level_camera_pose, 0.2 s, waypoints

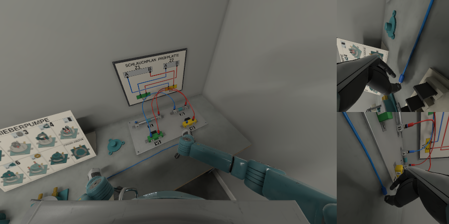R 156 657 346, 59 79 14, -25 2 97, 10, tips 15 29 124, 15 65 125, 7 44 74. L -382 658 97, -54 79 -28, 44 -2 -90, 10, tips 15 -29 124, 16 -65 125, 6 -44 74. Base. Head 0 49. Camera 688, 0 75 66, 100 0 0
R539664337559579514475502597010t500500500i500500500m500500500 L404664274446579472544498410010t500500500i500500500m500500500 B500500500 E500500

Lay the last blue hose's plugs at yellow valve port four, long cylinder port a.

R539668337559580514474502597011 L405668274446580472544498410011i500499501m500500499
